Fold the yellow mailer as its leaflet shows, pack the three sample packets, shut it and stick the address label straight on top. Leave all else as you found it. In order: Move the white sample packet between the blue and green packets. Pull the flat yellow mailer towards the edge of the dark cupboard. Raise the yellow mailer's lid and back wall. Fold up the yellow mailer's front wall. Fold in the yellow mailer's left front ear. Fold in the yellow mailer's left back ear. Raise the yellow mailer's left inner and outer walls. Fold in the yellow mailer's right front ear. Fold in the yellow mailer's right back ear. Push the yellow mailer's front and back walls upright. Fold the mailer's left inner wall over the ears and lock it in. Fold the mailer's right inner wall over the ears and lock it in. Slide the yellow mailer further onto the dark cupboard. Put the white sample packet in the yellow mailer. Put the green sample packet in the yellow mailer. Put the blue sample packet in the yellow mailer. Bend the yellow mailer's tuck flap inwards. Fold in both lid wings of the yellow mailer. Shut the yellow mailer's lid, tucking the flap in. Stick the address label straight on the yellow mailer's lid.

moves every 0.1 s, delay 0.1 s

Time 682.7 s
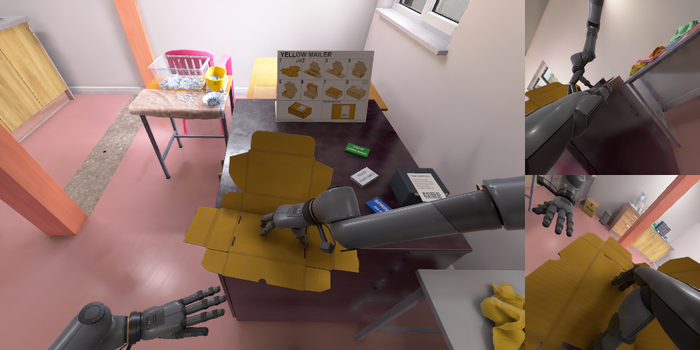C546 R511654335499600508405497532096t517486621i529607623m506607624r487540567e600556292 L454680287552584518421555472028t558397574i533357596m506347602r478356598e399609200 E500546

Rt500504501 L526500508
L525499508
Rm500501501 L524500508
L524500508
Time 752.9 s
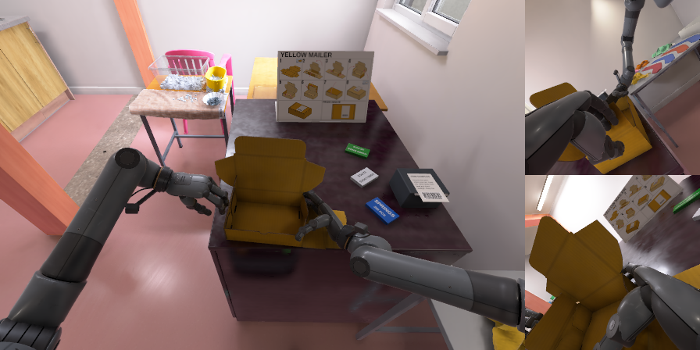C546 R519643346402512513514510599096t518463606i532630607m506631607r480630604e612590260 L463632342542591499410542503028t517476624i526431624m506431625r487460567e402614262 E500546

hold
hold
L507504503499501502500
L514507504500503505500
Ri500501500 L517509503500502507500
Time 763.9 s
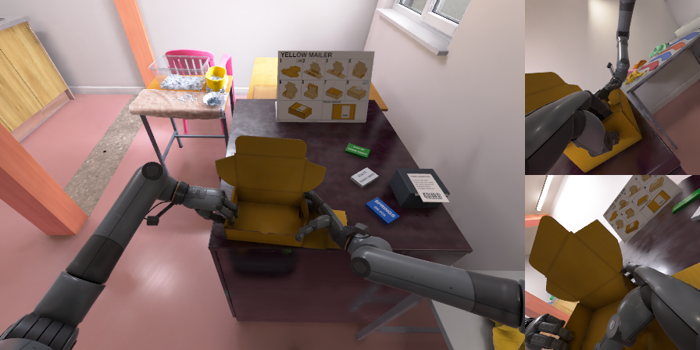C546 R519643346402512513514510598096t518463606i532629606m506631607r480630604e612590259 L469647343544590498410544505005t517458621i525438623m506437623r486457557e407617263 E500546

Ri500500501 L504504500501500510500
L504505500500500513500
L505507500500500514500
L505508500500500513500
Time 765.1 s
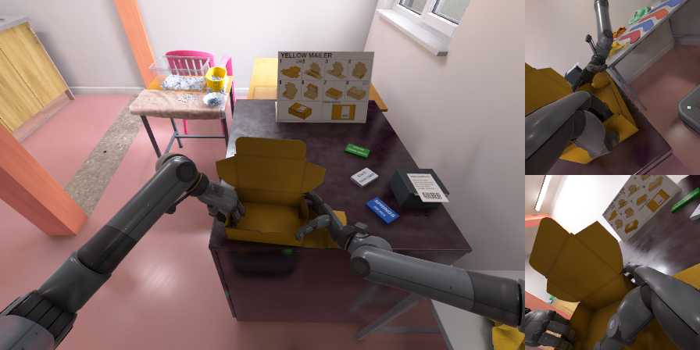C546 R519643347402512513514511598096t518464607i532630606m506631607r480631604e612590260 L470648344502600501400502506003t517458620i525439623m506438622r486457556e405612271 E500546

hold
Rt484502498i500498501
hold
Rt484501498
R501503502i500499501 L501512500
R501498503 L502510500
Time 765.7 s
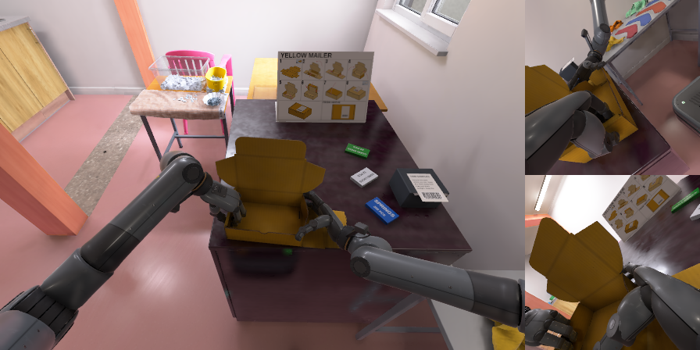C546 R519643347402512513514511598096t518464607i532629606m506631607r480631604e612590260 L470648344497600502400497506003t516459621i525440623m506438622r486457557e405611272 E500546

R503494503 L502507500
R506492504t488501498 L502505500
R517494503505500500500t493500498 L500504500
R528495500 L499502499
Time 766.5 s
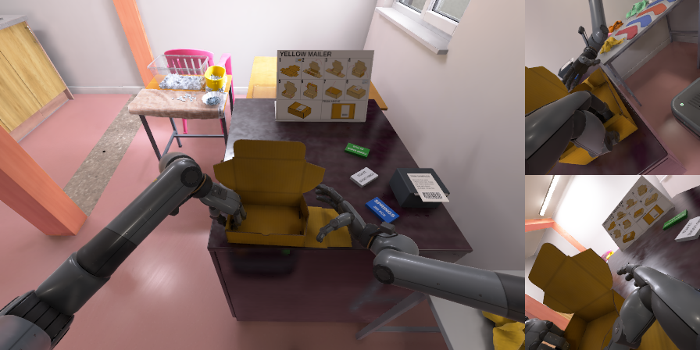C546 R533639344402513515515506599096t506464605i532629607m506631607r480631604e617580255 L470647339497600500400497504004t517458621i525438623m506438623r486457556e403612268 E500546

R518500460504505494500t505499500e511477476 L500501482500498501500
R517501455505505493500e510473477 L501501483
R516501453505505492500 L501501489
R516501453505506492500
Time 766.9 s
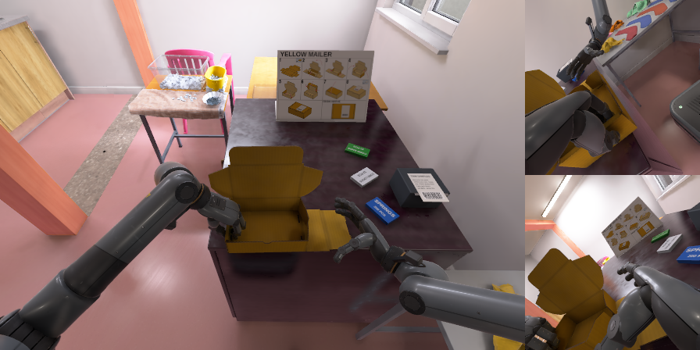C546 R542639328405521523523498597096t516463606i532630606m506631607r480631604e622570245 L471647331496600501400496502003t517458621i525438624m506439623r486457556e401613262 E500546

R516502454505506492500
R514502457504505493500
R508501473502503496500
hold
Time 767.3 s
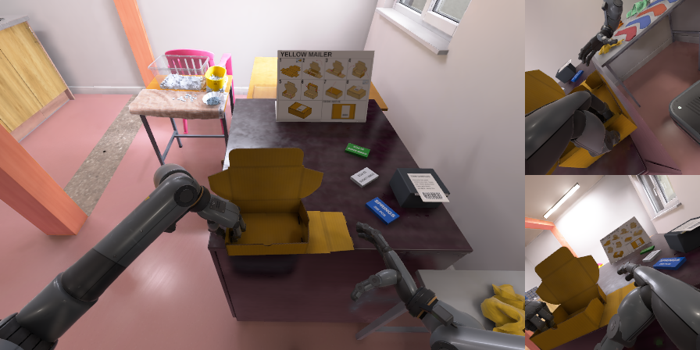C546 R550640308411530533531488594096t517463606i532630606m506631607r480631604e623559237 L471647330496600500400496502003t517458621i525438624m506439623r486457556e400613261 E500546

hold
hold
hold
R500500500t500502502i500497504m500499502r500498501
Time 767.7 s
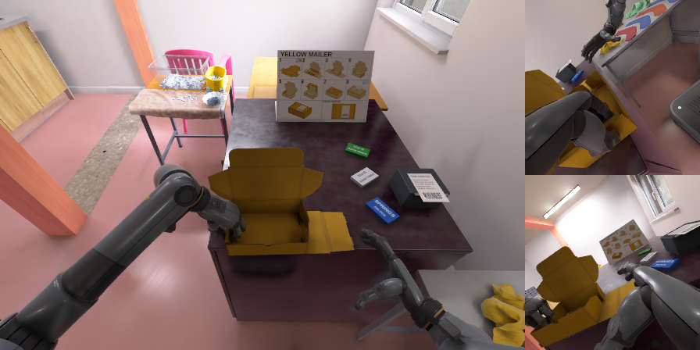C546 R550640306411531534532487594096t517463606i532630606m506631607r480631604e623558236 L471647330496600500400496502003t517458621i525438624m506439623r486457556e400613261 E500546

Rt500509508i499489510m500493507r502481508
Rt500517512i498486512m500485512r506434503
Rt500520512i498482512m500482513r507420477
Rt500515508m500484510r505438454
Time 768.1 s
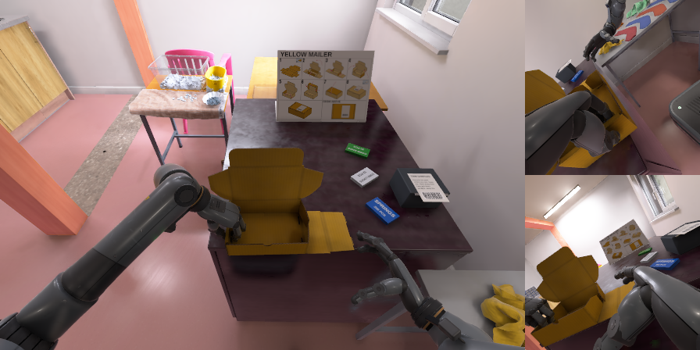C546 R550640306411531534532487594096t517475616i530618617m506621617r484583613e623558236 L471647330496600500400496502003t517458621i525438624m506439623r486457556e400613261 E500546

Rt500509504i499490505m500489506
Rr500494482
Ri500498501m500498501r500499495
Lt503472485i499516494
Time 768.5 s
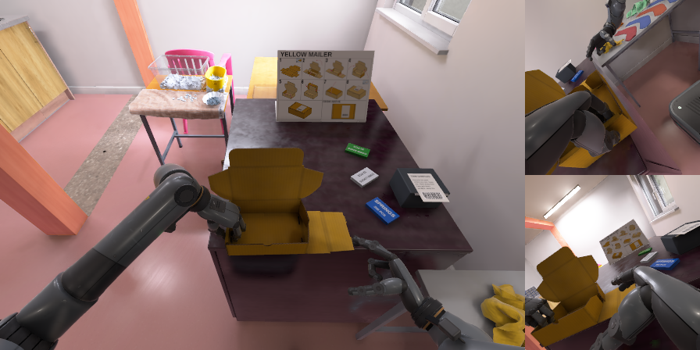C546 R550640306411531534532487594096t517487622i529606623m506607625r487540568e623558236 L471647330496600500400496502003t517458621i525438624m506439623r486457556e400613261 E500546

Rr500500499
L500500501500501500500
L499500502500505500500
L498501504500509500500
L498500503500507500500
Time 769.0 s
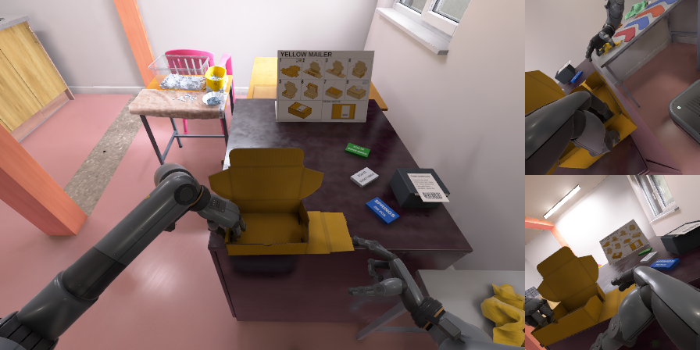C546 R550640306411531534532487594096t517487622i529606623m506607625r487540567e623558236 L471647331497600501400497505003t517458621i525438624m506439623r486457556e401613262 E500546

hold
hold
hold
hold
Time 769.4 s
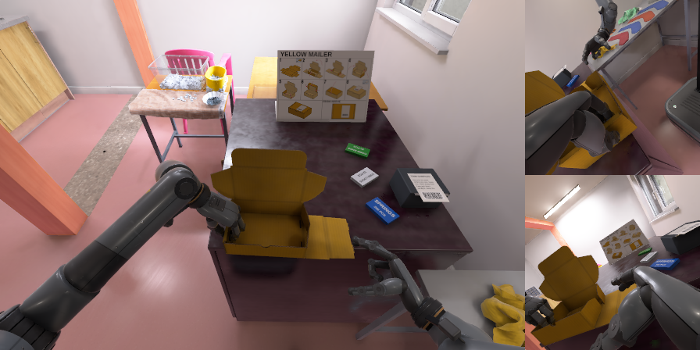C546 R550640306411531534532487594096t517487622i529606623m506607625r487540567e623558236 L470647332497600501401497511003t517458621i525438624m506439623r486457556e401612264 E500546

hold
L499501498
hold
hold
hold
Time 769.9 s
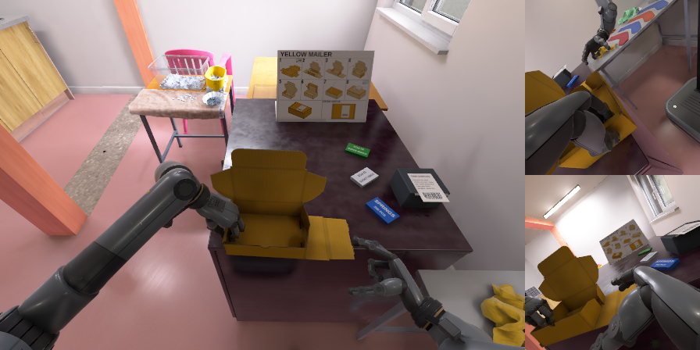C546 R550640306411531534532487594096t517487622i529606623m506607625r487540567e623558236 L470647331497600501401497511003t517458621i525438624m506439623r486457556e400612264 E500546

hold
hold
hold
hold
hold
hold
hold
Lt502472485
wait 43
Lt503473486m500512494
hold
hold
hold
hold
hold
hold
hold
hold
hold
hold
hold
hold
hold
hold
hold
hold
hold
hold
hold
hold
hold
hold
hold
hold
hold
R499501503500499500500t500502501i500499500m500499500
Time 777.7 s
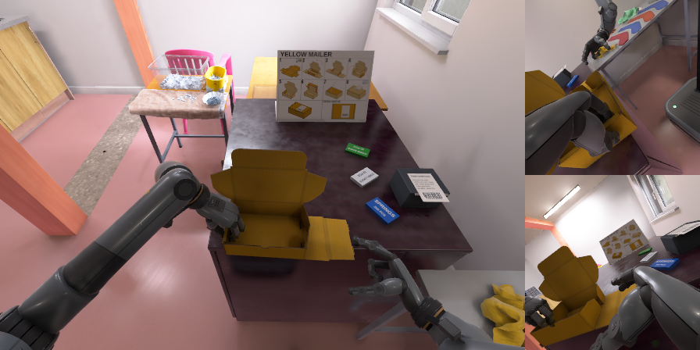C546 R550640306411531534532487594096t517487622i529606623m506607625r487540567e623558236 L470647331497600501401497511003t517458621i525438624m506439622r486457556e400612264 E500546

R493505519498494502500t500512502i499494501m500494500
R486508537495490503500t500511502i499489501m500488500
R484510546494488504500i499492501m500488500
R484510545495488504500t500504500i499494500m500495500
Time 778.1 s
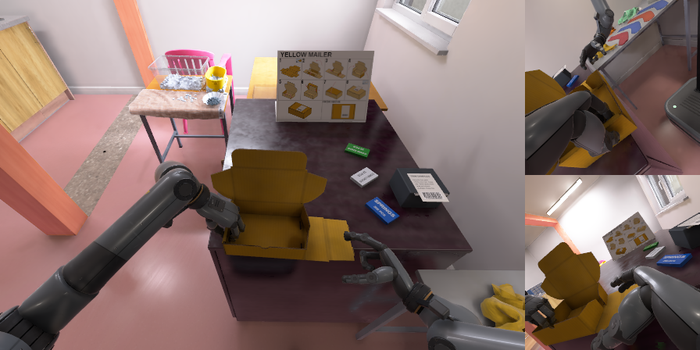C546 R547642314408530525524491597087t517497624i528599625m506601625r487540567e623563239 L470647331497600501401497511003t517458621i525438624m506439622r486457556e400612264 E500546

R482509538495490503500i500496500m500496500
R480507530496492502500t500499500i500499500m500499500
R476504520498495501500t500504500i500498500m500496500r500500499
R473502511499498500500t500502500i500499500m500499500r500501500e493514512
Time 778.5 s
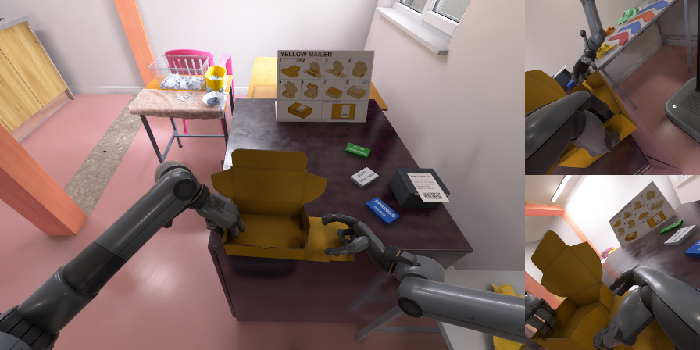C546 R539645331404526508508499600077t517500624i528593625m506593625r487540567e620575249 L470647331497600501401497511003t517458621i525438624m506439622r486457556e400612264 E500546

R472500506t500502500i500498500m500499500r500500499
R473499504t500499500r500500501
R473500503
R471500504i500501500
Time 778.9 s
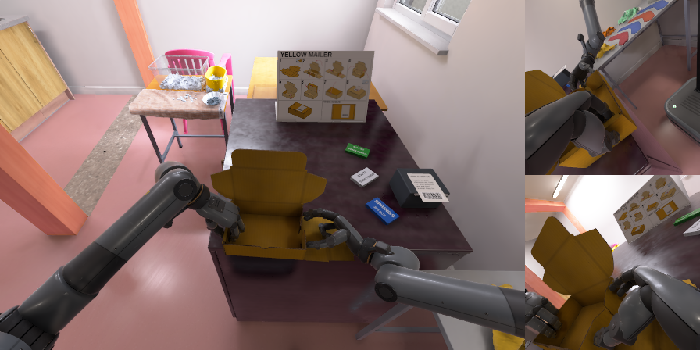C546 R527646334403526506506500600073t517502624i528592625m506592625r487540566e617582253 L470647331497600501401497511003t517458621i525438624m506439622r486457556e400612264 E500546

R471501503i500501500
R479500502
R506499499500502500500t500499499
R534498496500503500500m500501500
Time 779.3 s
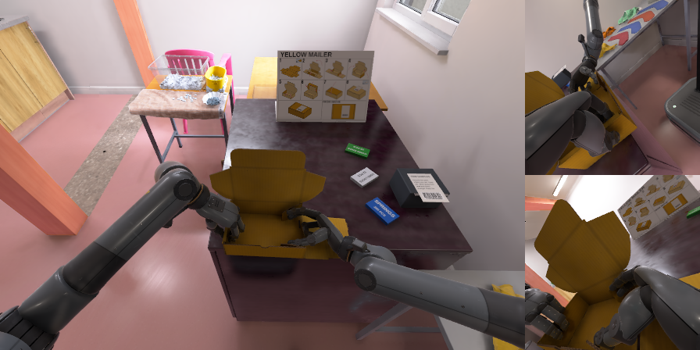C546 R516646335404526506506500600073t517502624i528592625m506591625r487540567e613591252 L470647331497600501401497511003t517458621i525438624m506439622r486457556e400612264 E500546

R546498491500503500500
R544498487502504499500
R537500476504505498500
R529501466505505496500e510476479
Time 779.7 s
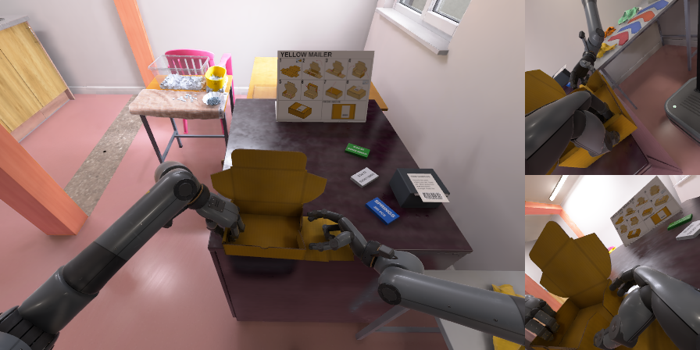C546 R532645332404527511512499599074t517501623i528592625m506592625r487540567e618580247 L470647331497600501401497511003t517459621i525438624m506439622r486457556e400612264 E500546

R524502460506506495500e508476480
R522502457508506495500t500500501
R521502456508506495500
R520502459507505495500
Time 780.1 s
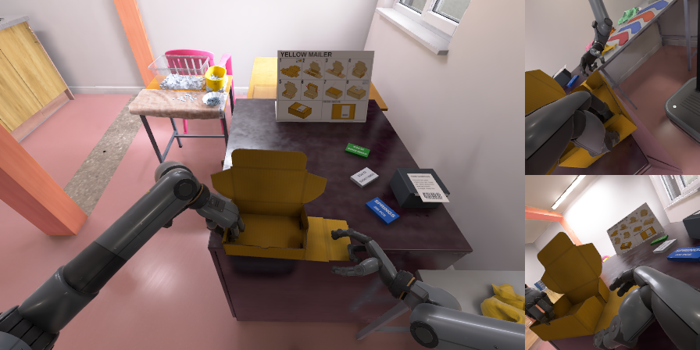C546 R544646315408532523520488597075t517501623i528592625m506592625r487540567e622570238 L470647331497600501401497511003t517459621i525438624m506439622r486457556e400612264 E500546

R512502475504503497500
R503501492
hold
hold
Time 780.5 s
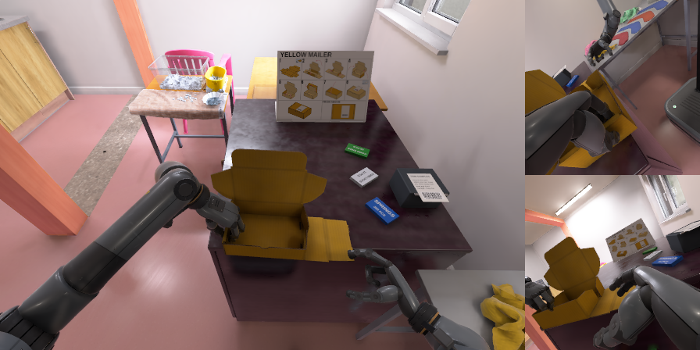C546 R550647304411534530524481595075t517501624i528592625m506592625r487540567e623565233 L470647331497600501401497511003t517459621i525438624m506439622r486457556e400612264 E500546

R500503495501498499500 Lt502479490i499512496m500509496
R500505489503497498500 Lt500493497i500504499m500503499
R501505488503497498500 Lt500501500i500499500m500499500
R501505489502497497500 L500500500500500499500t500501500i500499500m500499500
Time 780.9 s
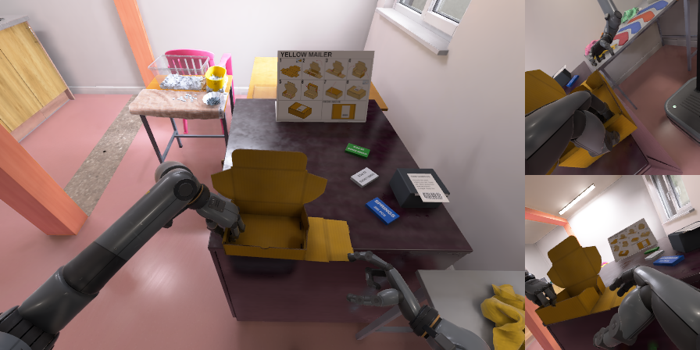C546 R550648302411535528522478595075t517501624i528592625m506592625r487540567e623565232 L470647331497600501401497511004t517459621i525438624m506439622r486457556e400612264 E500546

R501505488502497497500 L500499500499497494500t500501500i500498500m500498500
R501505488503497497500 L499496499499494489500t500501500i500498500m500498500
R500505488503497498500 L499491498499494489500t500508500i501494500m500494500r500501502
R500505488503497498500 L500486499500496491500t500518501i501488501m500486501r500501505
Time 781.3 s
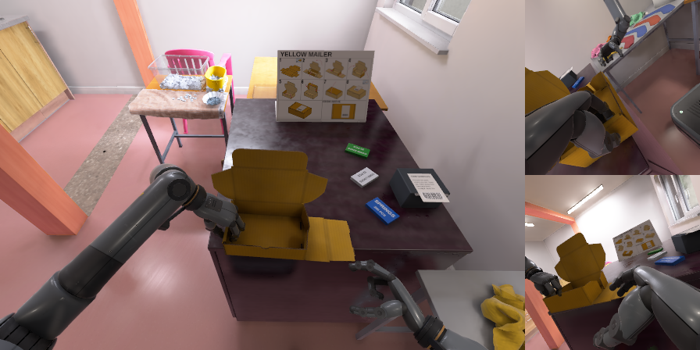C546 R551650296411538526516474595075t517501624i528592625m506592625r487540567e623566231 L470646331506600500400506506009t517462622i525436624m506436623r486457556e400613260 E500546

R501505488503497497500 L501481500500498495500t500522502i502483501m500482502r500501505
R501505489502497497500 L503476501t500522501i502482500m500481501r500501505
R501503494 L507478502500499501500t500520501i502482500m500483501r500501505
L512484504501498502500i501489500m500490500r500501504
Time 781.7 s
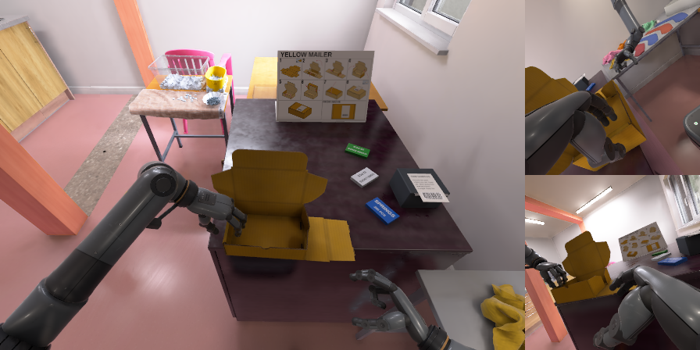C546 R551653291412541524511469595075t517501624i528592625m506592625r487540567e623566230 L471638331514599500401514502050t517484624i527418625m506417624r487458562e399613259 E500546

R500500500 L518492507502498503500i500496500m500497500r500501503
L524497509503497504500i500501500m500501500
L526500510502497504500
L526500510502497505500i500501500
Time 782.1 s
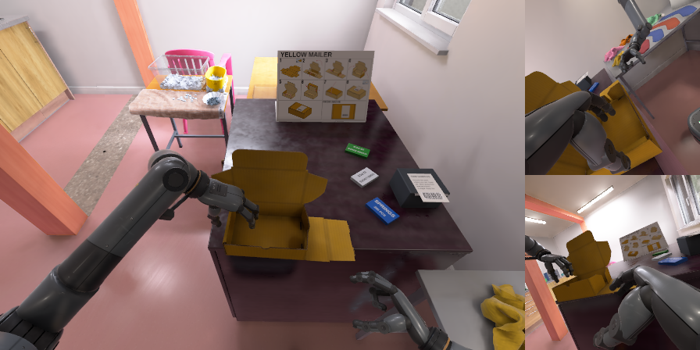C546 R551653291412541523511469595075t517501624i528592625m506592625r487540567e623566230 L478634333510599503400510499072t517497624i528408625m506408625r487460566e402613265 E500546

L526500510503496505500
L524500509503496504500
L515500505502498502500
hold
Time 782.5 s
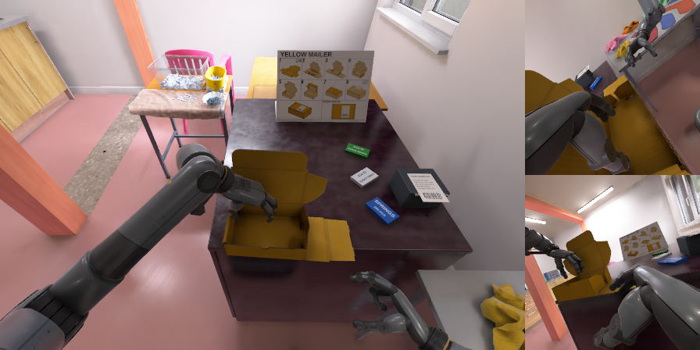C546 R551653291412541523511469595075t517501624i528592625m506592625r487540567e623566230 L489634338502600506400503494072t517497624i528409625m506409625r487460567e409612272 E500546

hold
hold
hold
hold
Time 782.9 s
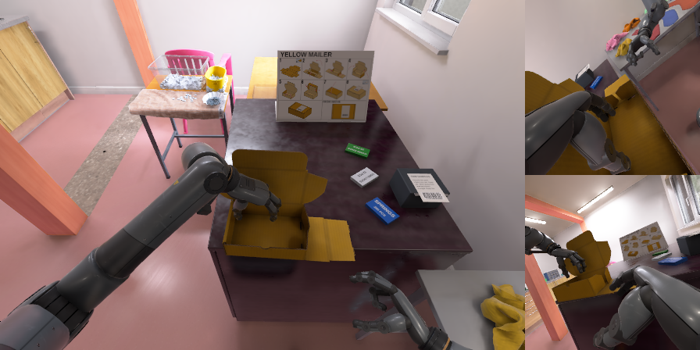C546 R551653291412541523511469595075t517501624i528592625m506592625r487540567e623566230 L491634338502600507400502493072t517497624i528409625m506409625r487460567e410612273 E500546

hold
R500500499
hold
hold
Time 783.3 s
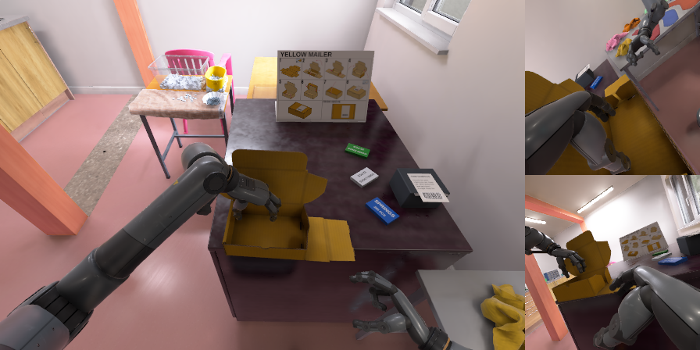C546 R551653291412541523511469595075t517501624i528592625m506592625r487540567e623566230 L491634338502600507400502493072t517497624i528409625m506409625r487460567e409612273 E500546

hold
R501505501501499500500 L501515501
R502511501501499499500 L501530501
R502513502501499499500 L500535501e504510489
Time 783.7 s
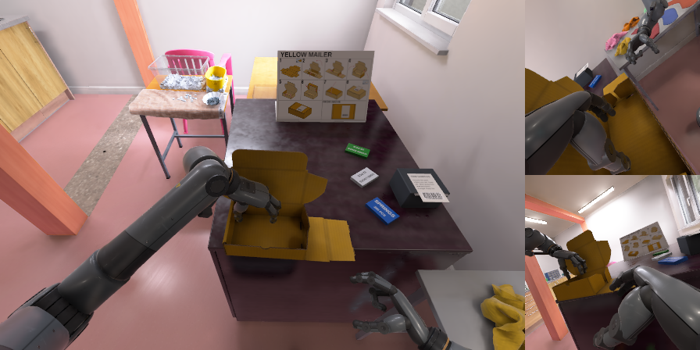C546 R551654291412541523510468594075t517501624i528592625m506592625r487540567e623567230 L491638339502600507400502493072t517497624i528409625m506409625r487460567e410613272 E500546

R503514502501499499500 L500533501
R503513501501499499500 L501526500
R502513501501498499500 L501518500
R502513501 L500513500
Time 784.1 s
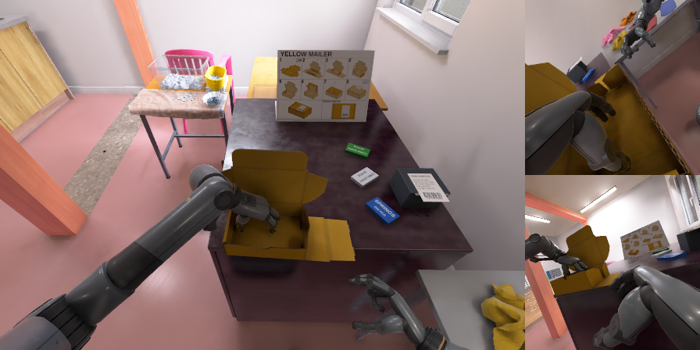C546 R552660292412542522508467594075t517501624i528592625m506592625r487540567e622572230 L491651339502600507400502494072t517497624i528409625m506409625r487460567e411616269 E500546

R502512501501499499500 L499510500
R502508501 L499506500
hold
Lt501500500
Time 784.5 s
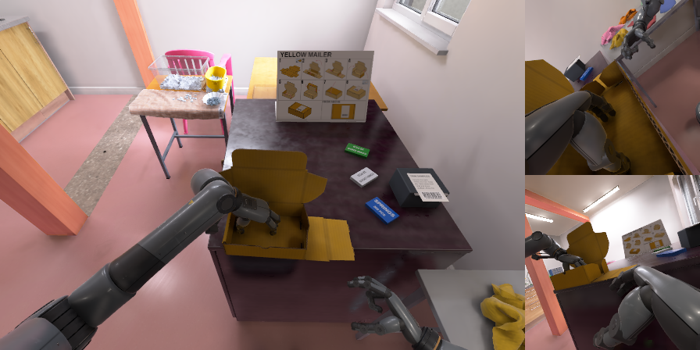C546 R553665292412542521506466594075t517501624i528592625m506592625r487540567e621577231 L491653339501600508400502493073t516498624i528409625m506409625r487460567e412616269 E500546

Lt501498500i500501500m500501500
R499501501t500496500i500504500m500504500 Lt501494500i500504500m500504499r500500498
R498510505500499499500t500491499i501509500m500510500 L499506500t501491500i500505500m500505499r500500497
R498519510501498498500i501506500 Lt501492500i500504500m500503500r500500497
R500517517503497497500i500505500 Lt501494500i500502500m500500501r500500497
